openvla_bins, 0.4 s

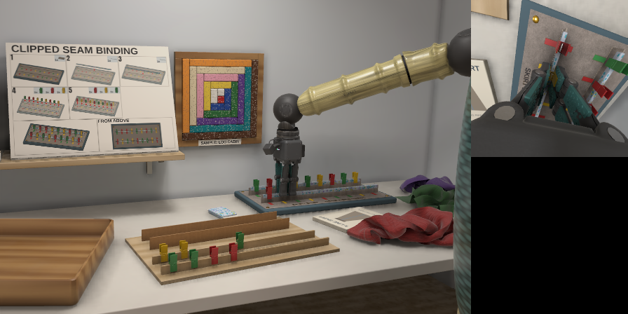R 145 92 1476, -1 98 19, -37 -18 91, 11. Base. Camera 1200, 2 -98 -19

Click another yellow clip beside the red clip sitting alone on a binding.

128 138 131 128 128 128 0 128 128 128
